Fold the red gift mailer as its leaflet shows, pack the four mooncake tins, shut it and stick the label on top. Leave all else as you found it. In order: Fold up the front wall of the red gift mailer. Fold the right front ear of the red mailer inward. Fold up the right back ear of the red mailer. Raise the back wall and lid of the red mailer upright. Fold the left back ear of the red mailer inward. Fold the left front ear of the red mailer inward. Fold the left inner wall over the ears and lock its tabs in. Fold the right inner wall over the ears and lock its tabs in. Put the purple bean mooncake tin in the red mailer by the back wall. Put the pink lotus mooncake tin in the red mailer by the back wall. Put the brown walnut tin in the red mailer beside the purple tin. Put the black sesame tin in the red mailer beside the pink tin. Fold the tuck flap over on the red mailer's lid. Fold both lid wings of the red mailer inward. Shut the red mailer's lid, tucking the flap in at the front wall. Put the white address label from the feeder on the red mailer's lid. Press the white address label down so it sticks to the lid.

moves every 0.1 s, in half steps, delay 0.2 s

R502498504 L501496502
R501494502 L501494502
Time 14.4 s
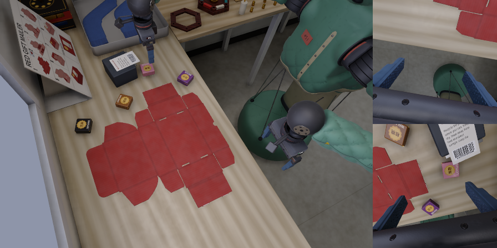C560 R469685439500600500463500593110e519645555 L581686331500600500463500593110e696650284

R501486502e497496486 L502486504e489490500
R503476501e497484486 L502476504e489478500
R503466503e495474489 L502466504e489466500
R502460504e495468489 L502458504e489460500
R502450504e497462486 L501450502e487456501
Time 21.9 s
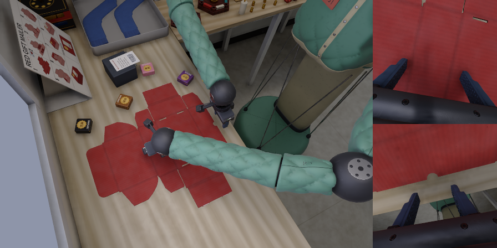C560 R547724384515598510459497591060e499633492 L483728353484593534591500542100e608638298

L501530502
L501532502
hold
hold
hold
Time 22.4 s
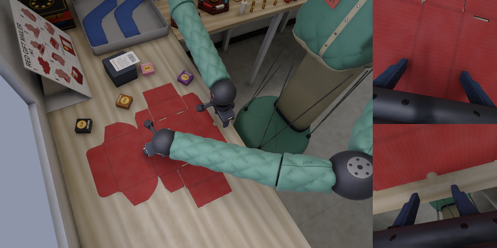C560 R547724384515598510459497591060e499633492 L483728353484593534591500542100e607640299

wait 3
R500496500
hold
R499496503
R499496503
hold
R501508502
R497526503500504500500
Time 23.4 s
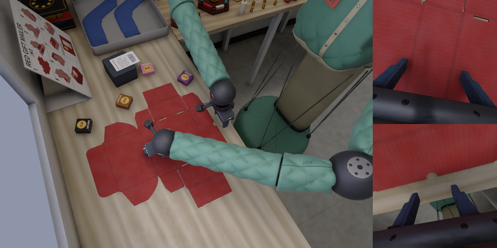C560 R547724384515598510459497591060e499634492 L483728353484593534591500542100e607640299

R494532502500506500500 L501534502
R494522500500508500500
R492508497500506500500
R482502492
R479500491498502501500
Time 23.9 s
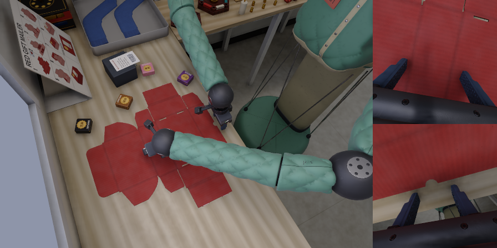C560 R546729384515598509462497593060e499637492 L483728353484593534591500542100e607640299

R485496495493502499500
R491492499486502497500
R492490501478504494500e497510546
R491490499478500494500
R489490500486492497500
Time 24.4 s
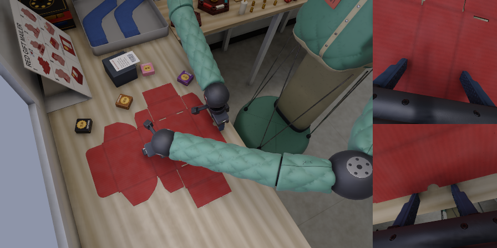C560 R544729383518598505463502593060e499639496 L482728353484593534591500542100e607640299

R491488499494486500500
R493482499499486503500
R490474497500490504500
R487468495
R482466492
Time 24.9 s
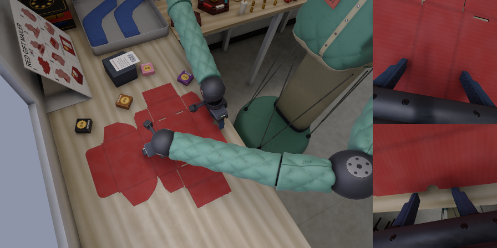C560 R544727383523597497456513589060e498639501 L482728353484593534591500542100e607640299

R479462491
R477464490
R474468489
R465474484502500504500e498482486
R454480478503504507500e499480477
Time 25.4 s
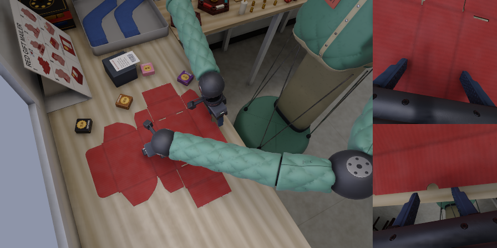C560 R541719382522598497455513588060e498635501 L482728353484593534590500543100e607640299

R438492471505506511500e501482465
R425506466504504516500e503490460
R422522463501500519500e504494457
R422536463500498522500
R433542469500498522500
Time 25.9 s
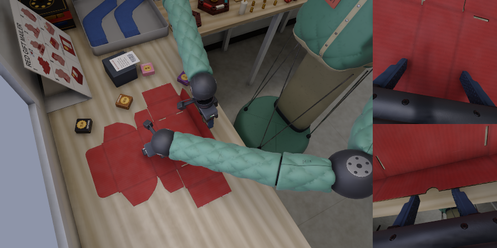C560 R528714376515599501458506591060e498629495 L482728353484593534590500543100e607640299

R453542480498500516500
R484522498497496508500 L504534505
R519490520498492501500
R558476552500470494500e494488537
R596476586495438487500e491490568
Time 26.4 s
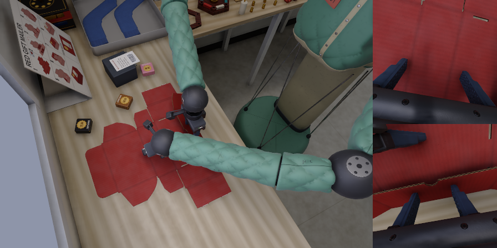C560 R516721369502600501457500590059e499630489 L482728353484593534590500543100e607640299

R589484595492424486500e493502578
R555494586491432489500e496508575
R524500568493442492500e498504564
R514502566493444492500e500504563
R505502571491438493505e502504573
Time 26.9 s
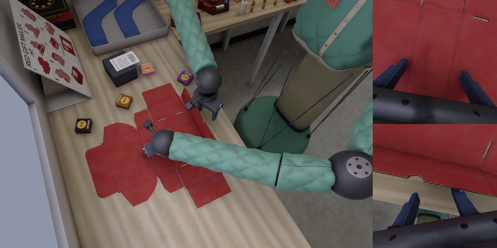C560 R532717387510599500421508560060e497628505 L482728353484593534590500543100e607640299

R491504588485422491500e506506595
R477504598482412492510e512508608
R471502592478412494500e515502606
R469502582479414496500
R479500550486444497500
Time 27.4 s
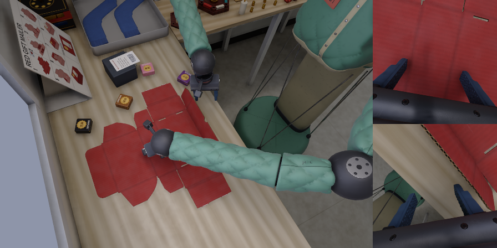C560 R531719408518598497402518499070e498628528 L482728353484593534590500543100e607640299

R494502518496478500500
R501500497500496500500
hold
hold
hold
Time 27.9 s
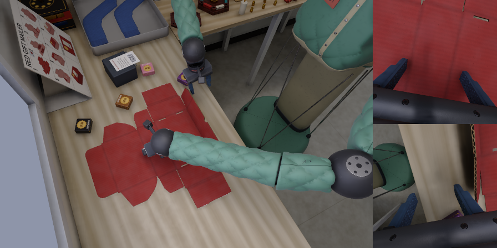C560 R527719420522597495411517458070e500628542 L482728353484593534590500543100e607640299

hold
hold
L505534507500500500500
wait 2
R469504489497500508500
R439508477493500516500
R431510463493500516500e493500473
R441508451493500514490e491502456
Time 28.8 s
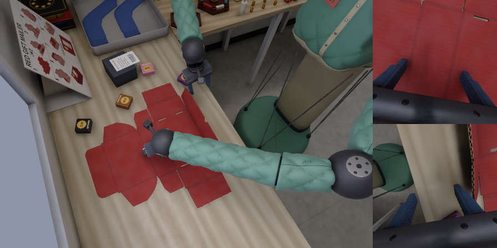C560 R524720419520598494411515458070e500628542 L482728353484593534590500543100e607640299

R460506434493500514500
R478504425495500513474
R498500421
R512498424499500503479
R518498434e493506431
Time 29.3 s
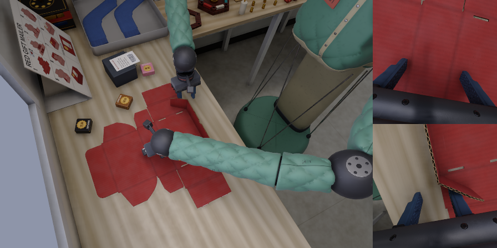C560 R511722405507599488410501457040e498629531 L482728353484593534590500543100e607640299

R524498447499500503495
R521498468
R517498489500498500534
R508498510
R502498525499500498540
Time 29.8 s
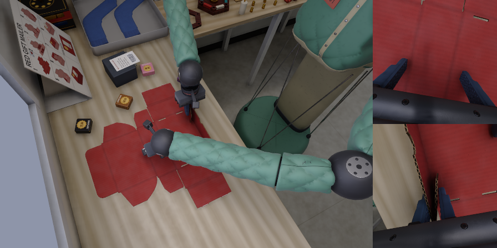C560 R515722390505599488409499457016e497630516 L482728353484593534590500543100e607640299

R482498540500500500519
R463498552
R451500559503500501500e504490546
R443500560507500501466
R421498539510500504500
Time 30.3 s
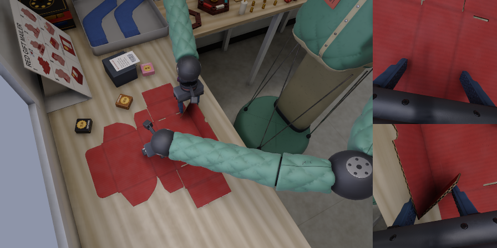C560 R512722397505599488410500457060e498630523 L482728353484593534590500543100e607640299

R403500512513500505500
R395500498514500507500e494492459 L506534504
R396502493514500507500e494494448
R391502488518498508500e494498433
R395504482521498509500e494500412
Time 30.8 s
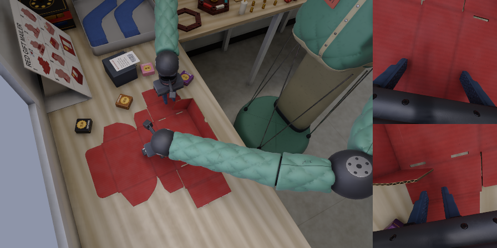C560 R490723405502600496410500457026e497626526 L482728353484593534590500543100e607640299

R394504479523496508500e497502402
R402502477521496509500e500508405
R440500486513498505500e502506430
Re502506467
hold
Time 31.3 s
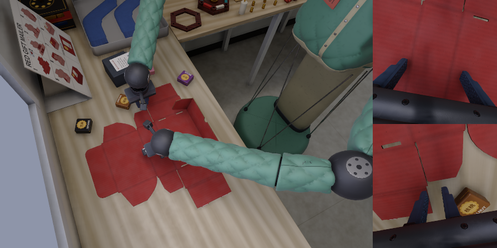C560 R462724400496599514411503455026e497625507 L482728353484593534590500543100e607640299

hold
R499516503502494499500
R499534503503488497500
R502530499503490497500
R504514494503496497500
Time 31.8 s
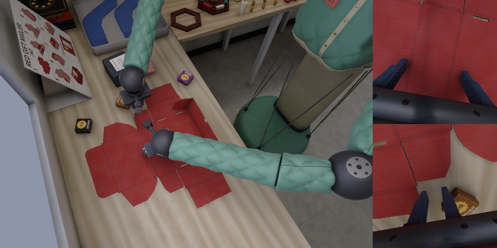C560 R459726400495598517412504452026e497627503 L482728353484593534590500543100e607640299

R509506485
R513504479498500501500
R512502482495500509500
R509498490490500517500
R508494493484498524500e498494522
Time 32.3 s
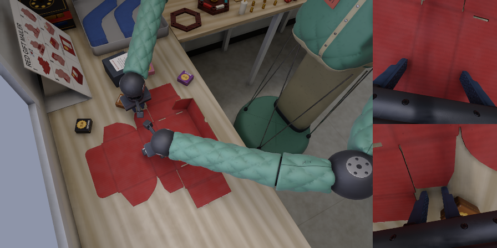C560 R460729398496598518414506450026e497628501 L482728353484593534590500543100e607640299

R508492493481498527500e498488522
R510492492485504521500e499496513
R510492492492514512500e500502496
R510490492496520502500
R510480492498522496500
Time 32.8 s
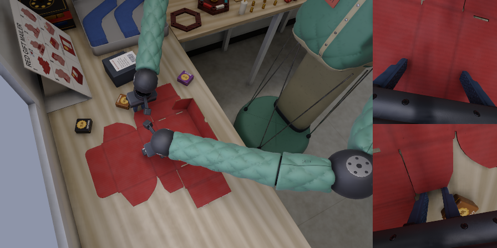C560 R460728398476597508414482453026e497624507 L482728353484593534590500543100e607640299

R510474487498514496500
R510468483
R513466479497502499500
R514468477
R514474475
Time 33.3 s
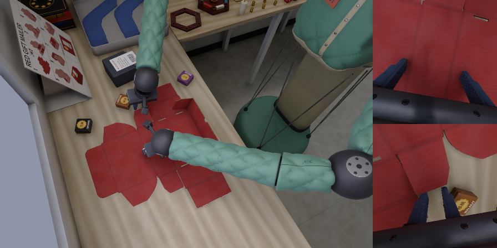C560 R461723397476597511408482464026e497622506 L482728353484593534590500543100e607640299

R515478472497500499500
R519486462494490490500
R524494449490482480500e502520473
R530510436486486476500e503534460
R532520431484494476500e505544459
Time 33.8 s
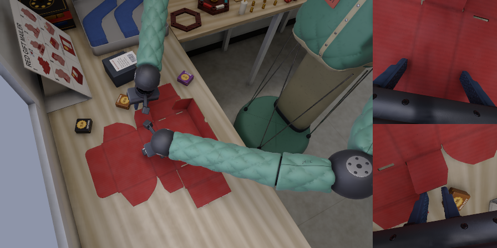C560 R463716392479597509409484462026e496620504 L482728353484593534590500543100e607640299

R532522431482498477500e507548458
R530528442485500478500
R524534453482500483500
R517538467483500490500
R510526483489500494500
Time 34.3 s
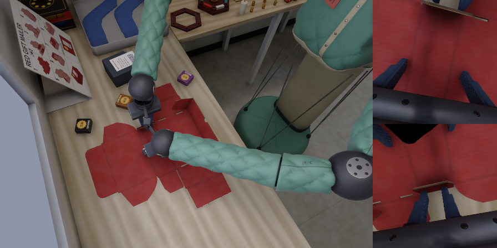C560 R471720375500600496410498457026e498629496 L482728353484593534590500543100e607640299

R505508496495500498509
R495480519501500502500
R485458543503500503540e494478522 L505530507
R473456567508500503540e494470537 L500510506
R470470579510500504540e495476541 L505490511
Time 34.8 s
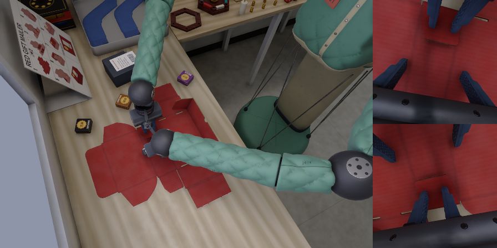C560 R473725372505599488410499457027e498634497 L482728353484593534590500543100e607640299

R478482557512500502540 L543484530e513492488
R492490527514500497522 L590484550e539488469
R505494502514500497500 L619486553e551490462
R510500492512500497500 L616494550e545498468
R511506480508500499500 L576506532e523510486
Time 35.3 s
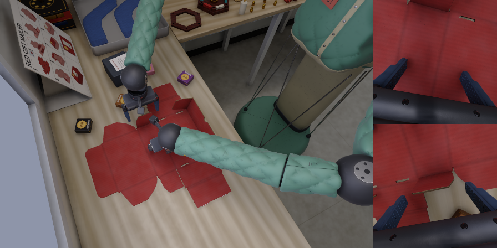C560 R466719385504600497410502457110e497627505 L490726358484593533590500543100e612636294

R513508473504500498500 L529518512e503518501
R509506479 L501528502
R502502495 L499534503
L501534502
hold
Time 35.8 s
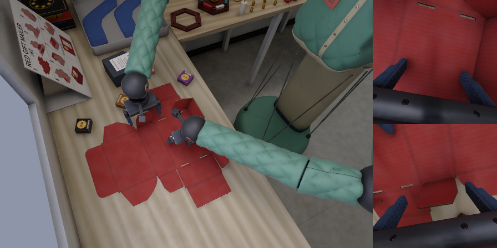C560 R469720381506600503410507458110e497628498 L506728365484593534590500543100e620635289

hold
hold
hold
hold
hold
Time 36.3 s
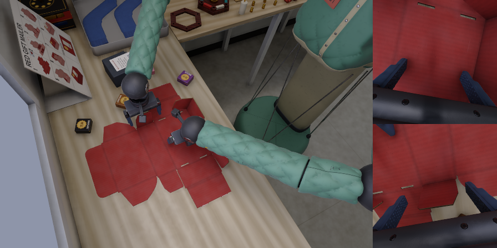C560 R469720381506600503410506458110e497628497 L506728365484593534590500543100e620636289

R499498503
hold
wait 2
R516496507501500497500
R529490514502500495500
R535472518504500490500
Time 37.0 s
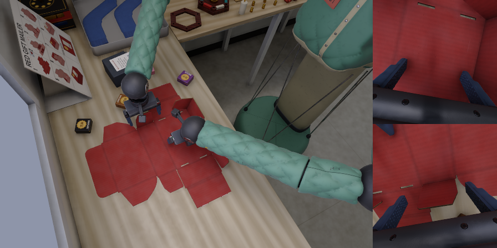C560 R469720381506600503410506458110e497628497 L506728365484592534590500543100e620636289

R536452520507500484500
R543450521507500484500e499484507
R551460524506500489500e498484512
R559474528e499494518
R561488527e499500520
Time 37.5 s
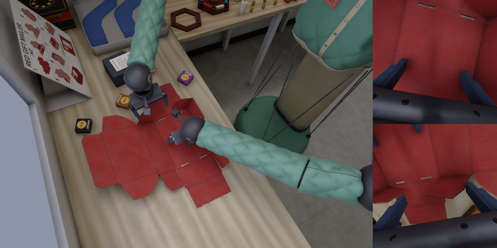C560 R478710386514599507411516458110e497625501 L506728365484593534590500543100e620636289

R559502528500498500500e500502526
R554514526498498505500e500504526
R539522521496500510500
R525528514493500514490
R513526505494500511500
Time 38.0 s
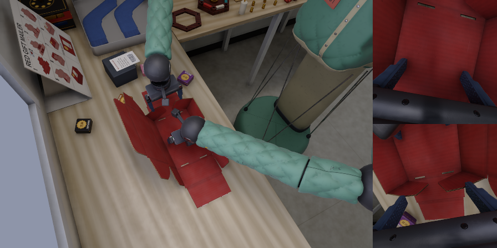C560 R491707392510599505410511457110e496621510 L506728365484593534590500543100e620636289

R505524502498500505467
R503524501501500502500
R503522501499500503468
R505524502
R503520503500500500489
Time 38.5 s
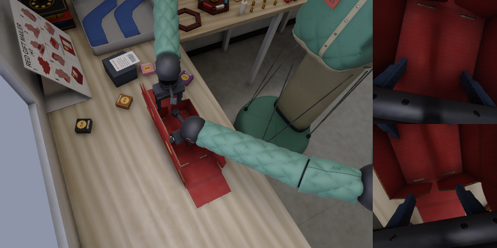C560 R493711392501600500410501457067e496621514 L506728365484593534591500543100e620637289

R506524504
R506526504
R506526504
hold
hold
L507502491499500498489
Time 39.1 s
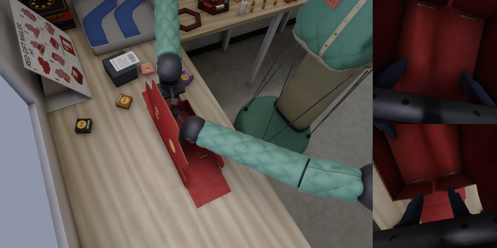C560 R493712392499600499410499457045e496622514 L506728365484593534591500543100e620637289

L515476474e515486489
L531464440498498501500e544476471
L546464412e561482464
L556476395500500500500e575492461
L554478394e573494466
L554482394e570494469
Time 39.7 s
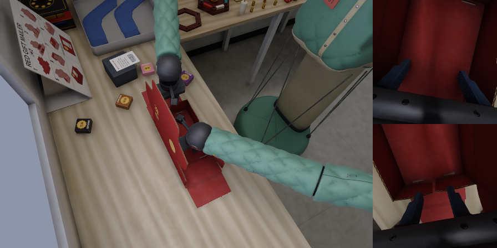C560 R493712392499600499410499457045e496622514 L511723354484593533590500543089e629633284

L551482397500500500510e569496474
L552482394e568498476
L540480402500500500521e550496484
L491488430
L442494463
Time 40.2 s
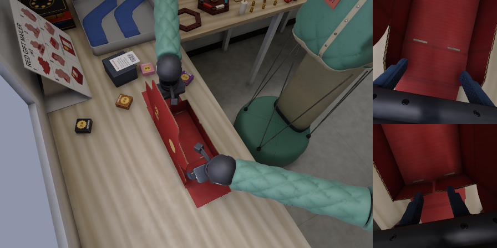C560 R493712392499600499410499457045e496621514 L525718325484593534590500543099e651629274

L435506516
L464516549e444514521
L506518562e478510509
L534514557503500501485e506512500
L531516561508500503500e504520500
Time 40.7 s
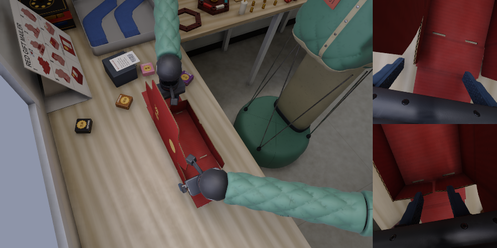C560 R493712392499600499410499457045e496621515 L518719320484593534590500543110e646631276

L512516566511500506478
L491514573510500504500
L476508574510500503500
L466506570e445520525
L466502559503502501497e445514525
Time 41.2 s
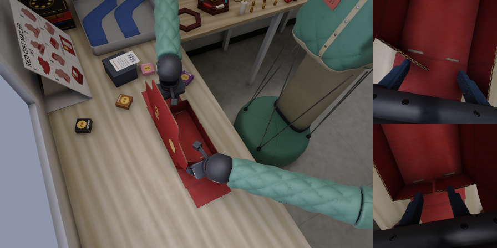C560 R493712392499600500410499457045e496622515 L522723336481590540590500543088e646634277

L493490509498502501500e481500508
L526478457e523490488
L541464421495500498500
L541462410492500497500
L546464408490500496500
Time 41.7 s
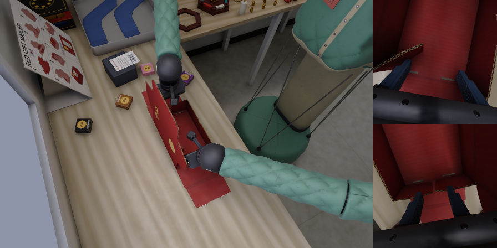C560 R493712392499600499410499457045e496622514 L519722342480589541590500543085e643634278

L558470420489500494505e551478483
R504526505 L575482467491500495500e554482484
L584498520497500497515e553492487
L542522550e508512499
L486534551e455520512
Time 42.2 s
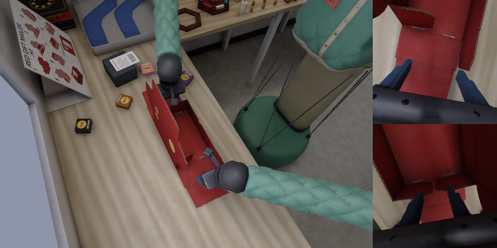C560 R493712392499600499410499457045e496621514 L533714322484593534590500543089e659627272

L442534532503502501500e430530520
L424518505506500504490e431528522
L426512509509500505500e434528523
L436508528509500505485e436530524
L451508550509500505500e444528523
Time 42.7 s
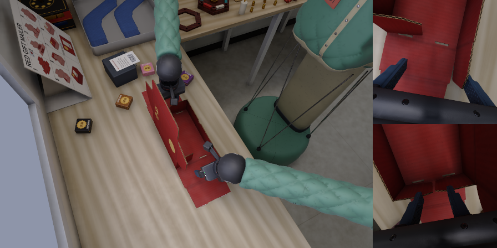C560 R493712392499600499410499457045e496621514 L529721330483592536590500543100e653631274

L464510565508500503515e451530522
L470510569505498502500e451522522
L470506569502498504521e447516524
L477504555e454512521
L487500536500500500495
